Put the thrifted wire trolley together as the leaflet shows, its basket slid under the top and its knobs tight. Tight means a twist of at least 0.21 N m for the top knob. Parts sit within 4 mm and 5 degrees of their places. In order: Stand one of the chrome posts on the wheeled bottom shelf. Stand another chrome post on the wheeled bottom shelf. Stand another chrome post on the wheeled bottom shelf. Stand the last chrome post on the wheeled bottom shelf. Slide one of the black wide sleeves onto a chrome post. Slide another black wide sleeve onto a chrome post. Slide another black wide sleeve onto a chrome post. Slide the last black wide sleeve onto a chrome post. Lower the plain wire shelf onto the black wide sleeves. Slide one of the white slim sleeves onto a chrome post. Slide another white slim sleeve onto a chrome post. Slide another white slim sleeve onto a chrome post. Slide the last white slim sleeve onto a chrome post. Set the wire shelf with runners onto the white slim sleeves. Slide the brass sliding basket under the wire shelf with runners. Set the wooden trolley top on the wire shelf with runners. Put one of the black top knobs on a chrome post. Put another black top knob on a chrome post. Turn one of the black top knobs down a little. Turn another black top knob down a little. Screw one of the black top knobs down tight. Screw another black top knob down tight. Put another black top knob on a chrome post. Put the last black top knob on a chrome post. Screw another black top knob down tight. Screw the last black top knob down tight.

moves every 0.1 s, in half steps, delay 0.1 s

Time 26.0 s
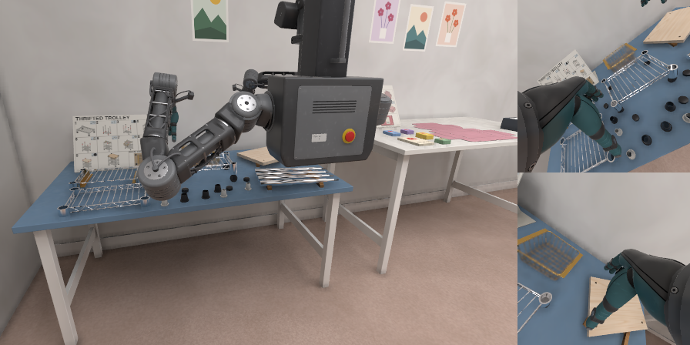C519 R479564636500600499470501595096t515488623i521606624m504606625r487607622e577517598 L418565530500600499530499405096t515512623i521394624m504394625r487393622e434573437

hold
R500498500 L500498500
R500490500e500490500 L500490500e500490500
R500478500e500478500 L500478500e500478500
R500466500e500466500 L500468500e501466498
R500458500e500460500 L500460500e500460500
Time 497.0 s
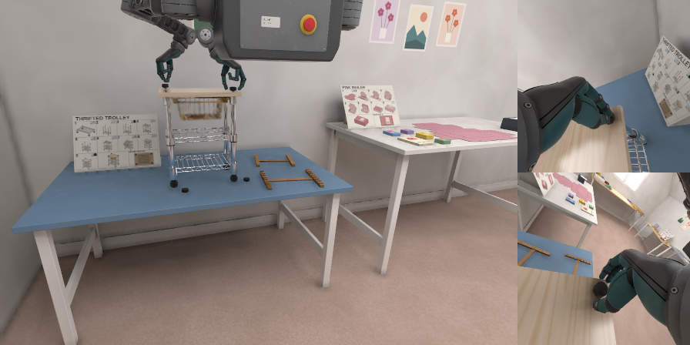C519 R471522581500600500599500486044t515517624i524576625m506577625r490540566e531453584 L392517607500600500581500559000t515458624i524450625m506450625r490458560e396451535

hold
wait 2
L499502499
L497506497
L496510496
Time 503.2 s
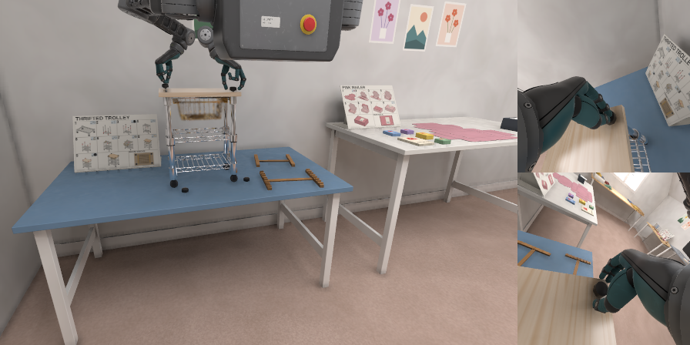C519 R471522581500600500599500486044t515517624i524576625m506577625r490540566e531453584 L391519605500600500581500559000t515458624i524451625m506451625r490458560e395450533

hold
hold
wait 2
L501494501
L501490501
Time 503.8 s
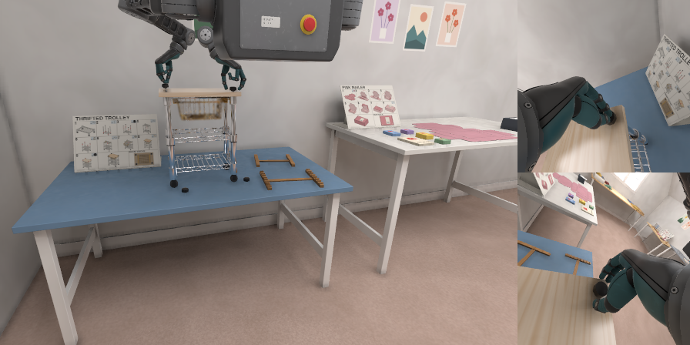C519 R471522581500600500599500486044t515517624i524576625m506577625r490540566e531453584 L391518605500600500581500559000t515458624i524450625m506450625r490458560e395450533

L501490501
L501496501
hold
hold
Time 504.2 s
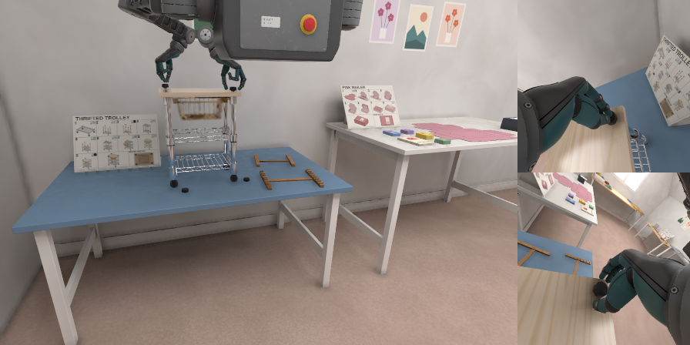C519 R471522581500600500599500486044t515517624i524576625m506577625r490540566e531453584 L392517605500600500581500559000t515458624i524450625m506450626r490458560e395449534

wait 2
L499504499
L497508497
L496510496
L497510495
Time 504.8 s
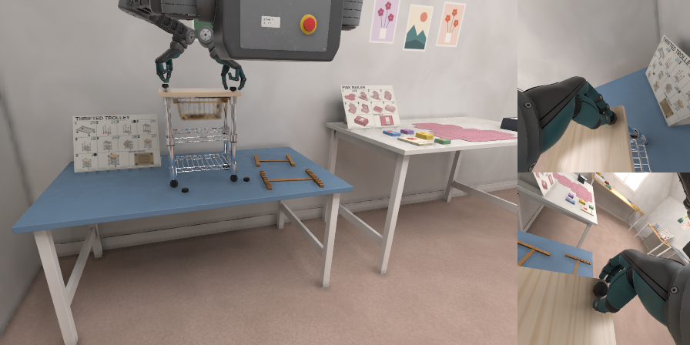C519 R471522581500600500599500486044t515517624i524576625m506577625r490540566e531453584 L391518605500600500581500559000t515458624i524450625m506450626r490458560e395450533

L498510496
L500500500
hold
hold
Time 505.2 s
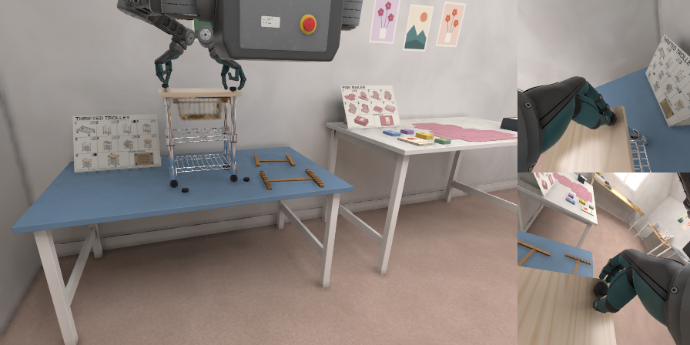C519 R471522581500600500599500486044t515517624i524576625m506577625r490540566e531453584 L391518605500600500581500559000t515458624i524451625m506450625r490458560e394450533

hold
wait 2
L501496499
L501494501t501497498
L506490505
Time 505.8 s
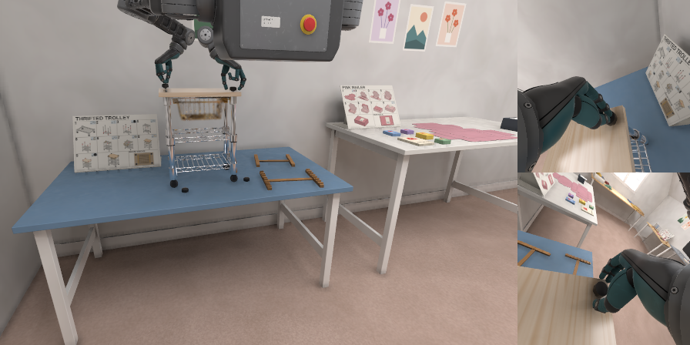C519 R471522581500600500599500486044t515517624i524576625m506577625r490540566e531453584 L391518604500600500581500559000t515458624i524450625m506450626r490458560e394450533

L509492511499500501500t501497499
L509496508
hold
hold
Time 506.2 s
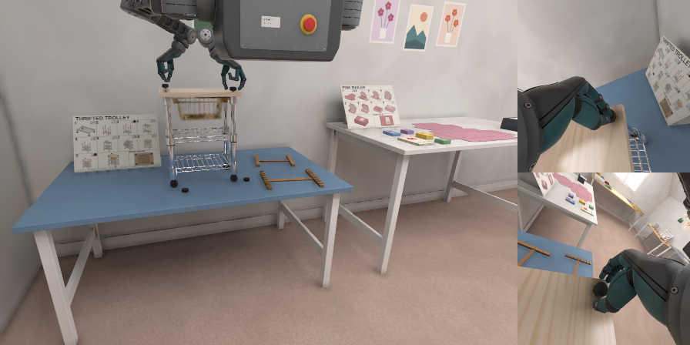C519 R471522581500600500599500486044t515517624i524576625m506577625r490540566e531453584 L393517606500600500581501559000t515459624i524450625m506450625r490458560e396450535

hold
hold
L500502500
L499504499
L497506497m500501499
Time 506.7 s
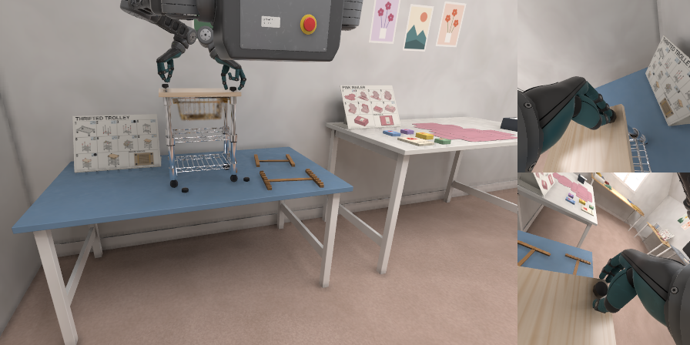C519 R471522581500600500599500486044t515517624i524576625m506577625r490540566e531453584 L393517606500600500581501559000t515459624i524450625m506450626r490458560e396450535

L498508496
L498510496
L498510496
L500500500
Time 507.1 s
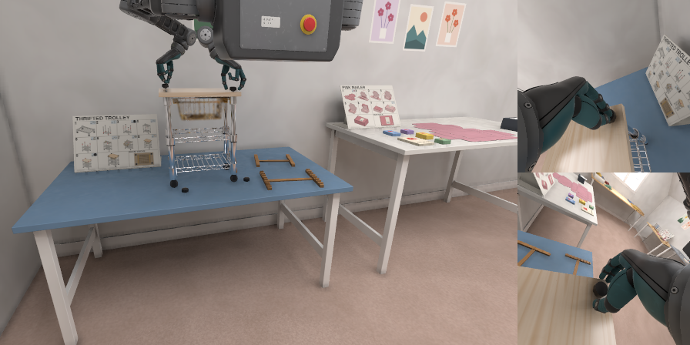C519 R471522581500600500599500486044t515517624i524576625m506577625r490540566e531453584 L392519605499600500581501559000t515459624i524451625m506450625r490458560e396451534

hold
hold
hold
L499500499
hold
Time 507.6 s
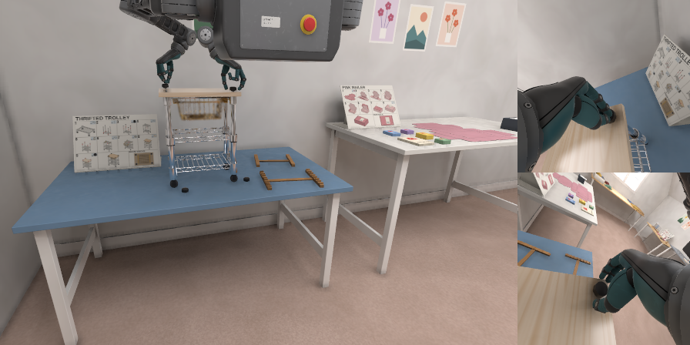C519 R471522581500600500599500486044t515517624i524576625m506577625r490540566e531453584 L392518605500600500581501559000t515459624i524450625m506450625r490458560e395451534

hold
Lm500502500
L500494503m500502500
L499490504m500502499
L498490506501500499500
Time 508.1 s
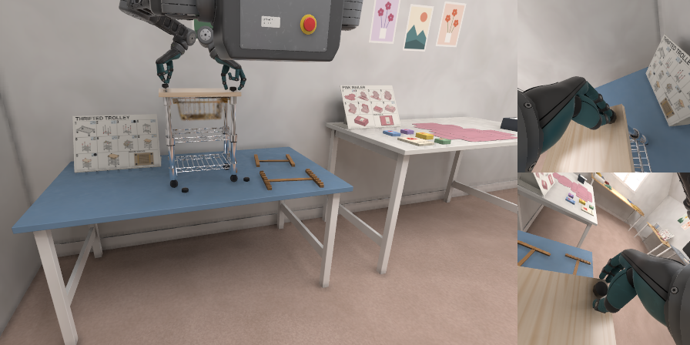C519 R471522581500600500599500486044t515517624i524576625m506577625r490540566e531453584 L392518605500600500581501559000t515459624i524450625m506450626r490458560e395451534

hold
L497500503
hold
hold
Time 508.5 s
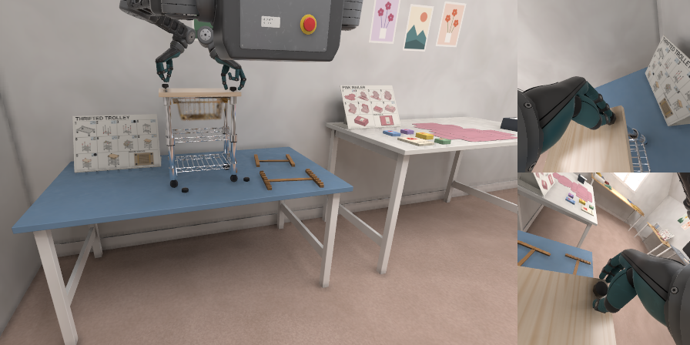C519 R471522581500600500599500486044t515517624i524576625m506577625r490540566e531453584 L392517606500600500581500559000t515459624i524450625m506450625r490458560e396450534

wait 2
L500504497
L498506496
L497510495
L497510497
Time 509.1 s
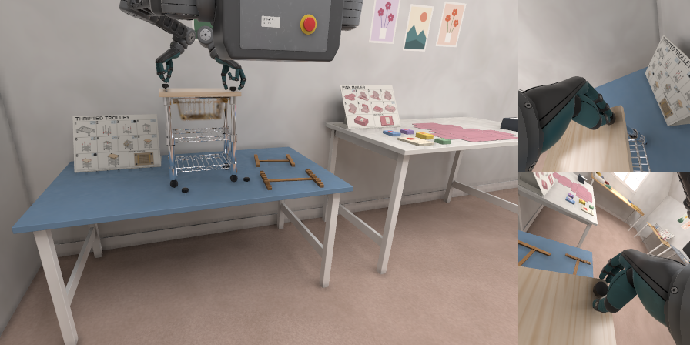C519 R471522581500600500599500486044t515517624i524576625m506577625r490540566e531453584 L391518606500600500581500559000t515459624i524450625m506450625r490458560e395450534

L499510499
L500500500
hold
hold
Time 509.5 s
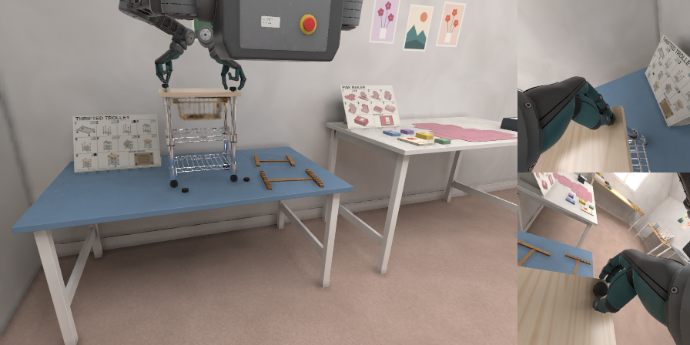C519 R471522581500600500599500486044t515517624i524576625m506577625r490540566e531453584 L391518605500600500581500559000t515459624i524451625m506450625r490458560e395451534

hold
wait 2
L501498499
L503494500
L506490500
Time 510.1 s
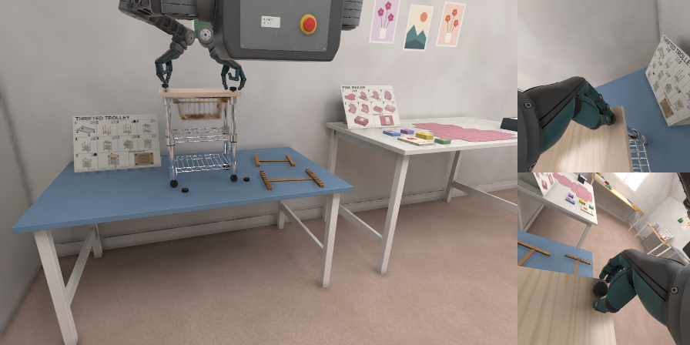C519 R471522581500600500599500486044t515517624i524576625m506577625r490540566e531453584 L391518605500600500581500559000t515459624i524450625m506450625r490458560e395451534

L507490501
L506496500
L504502498
hold
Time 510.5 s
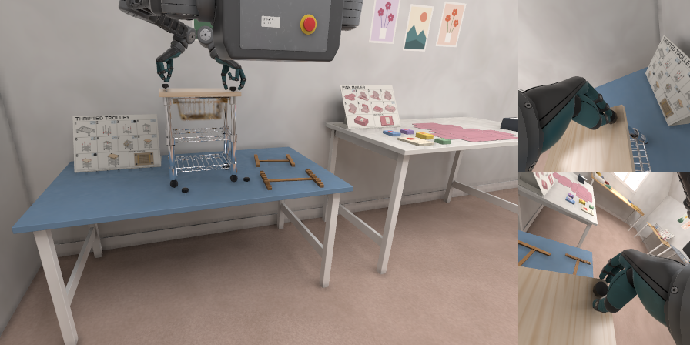C519 R471522581500600500599500486044t515517624i524576625m506577625r490540566e531453584 L392517605500600500581500559000t515459624i524450625m506450625r490458560e395450534

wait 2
L499502499
L497504497
L497508497
L498510496
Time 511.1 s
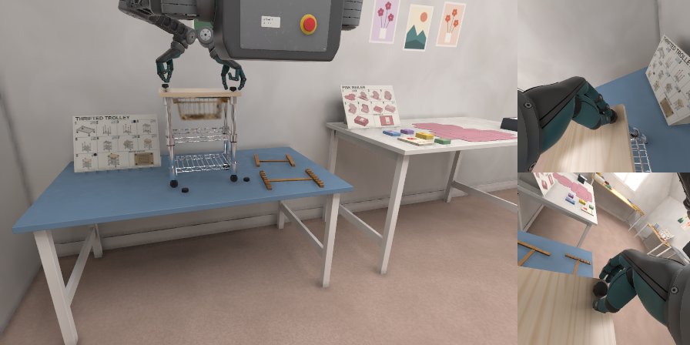C519 R471522581500600500599500486044t515517624i524576625m506577625r490540566e531453584 L392518605500600500581500559000t515459624i524450625m506450625r490458560e395450533

L498510496
L497510497
L500500500
hold
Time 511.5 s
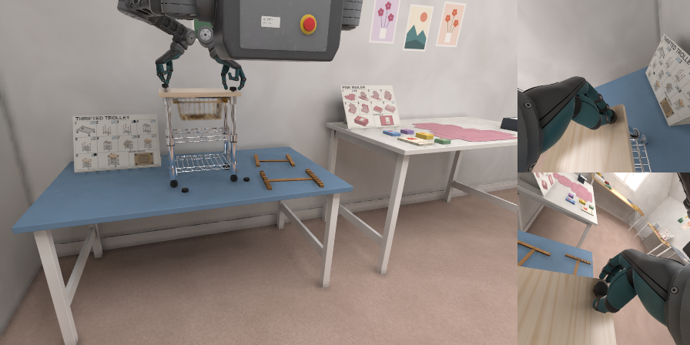C519 R471521581500600500599500486044t515517624i524576625m506577625r490540566e531453584 L392519604500600500581500559000t515459624i524451625m506451625r490458560e394451533

hold
hold
hold
hold
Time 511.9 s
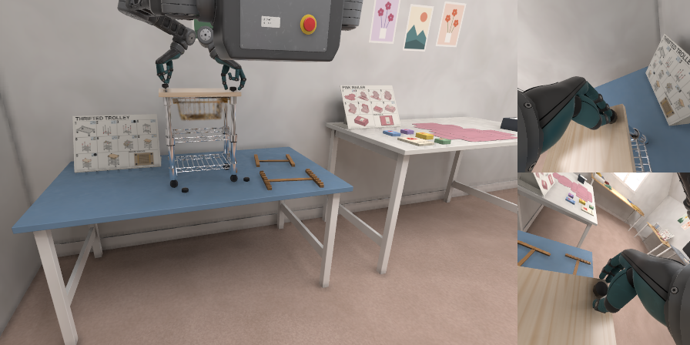C519 R471522581500600500599500486044t515517624i524576625m506577625r490540566e531453584 L392518604500600500581500559000t515459624i524451625m506450625r490458560e394451533

L498496496
L501492490
L506492478499502501500e489480488
L514496467e485472481
L513500464e482478478
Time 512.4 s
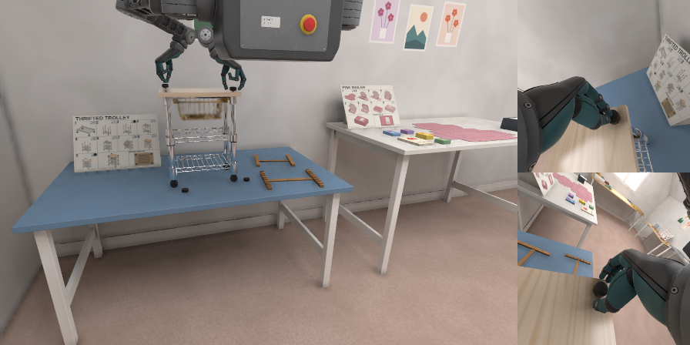C519 R471522581500600500599500486044t515517624i524576625m506577625r490540566e531453584 L392518602500600500581500559000t515459624i524450625m506450625r490458560e393450532

L509504468
L506504481
hold
hold
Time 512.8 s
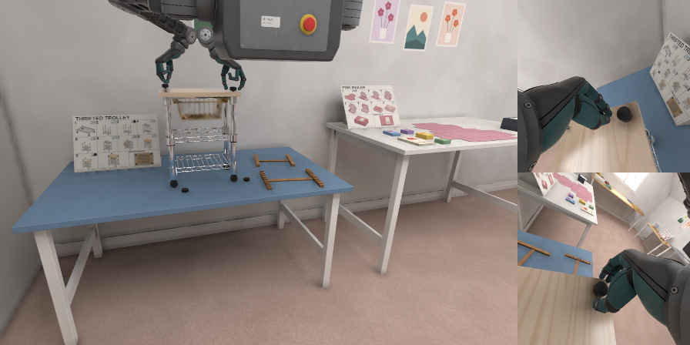C519 R471522581500600500599500486044t515517624i524576625m506577625r490540566e531453584 L394518596500600500581501558000t515459624i524450625m506450625r490458560e390447528

Lt500496499
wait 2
L498498514
L496496529
L493494544
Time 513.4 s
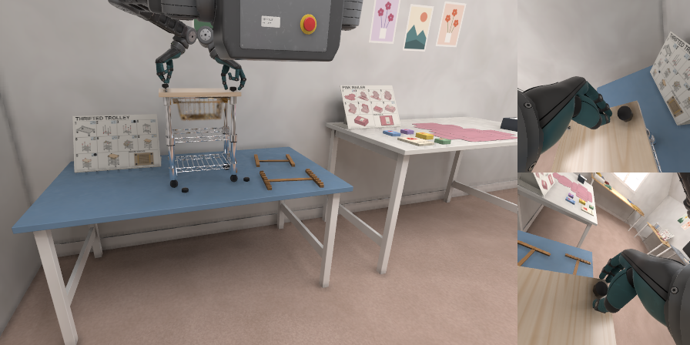C519 R471522581500600500599500486044t515517624i524576625m506577625r490540566e531453584 L394518597500600499581501558000t515458624i524450625m506450625r490458560e390447529

L492494549
L492498539
L496502523
L496504507
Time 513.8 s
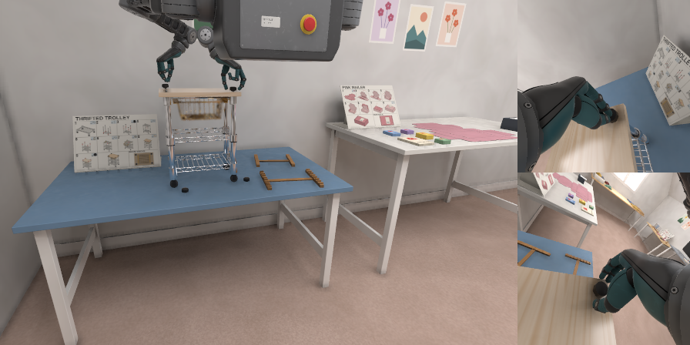C519 R471522581500600500599500486044t515517624i524576625m506577625r490540566e531453584 L393517606500600499581501558000t515458624i524450625m506450625r490458560e396449535

hold
L499500501
hold
hold
L500502500501498499500
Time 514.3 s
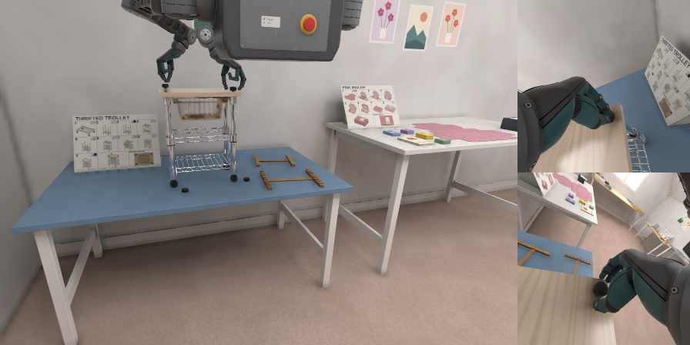C519 R471522581500600500599500486044t515517624i524576625m506577625r490540566e531453584 L392517607500600499581501558000t515458624i524450625m506450625r490458560e397449535

L500504500
L499506499
L498508496
L498510496
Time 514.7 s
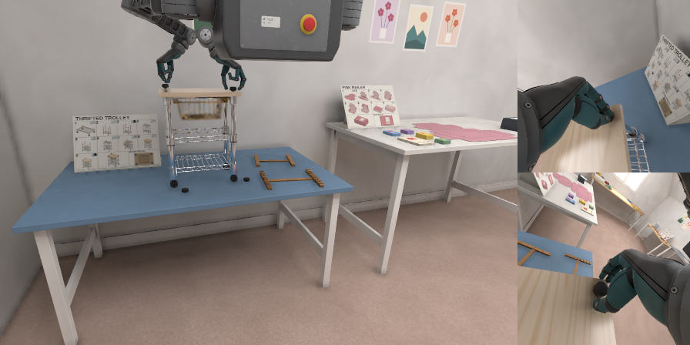C519 R471522581500600500599500486044t515517624i524576625m506577625r490540566e531453584 L392518607500600500581500559000t515458624i524450625m506450625r490458560e397450535

L497510497
L500500500
hold
hold
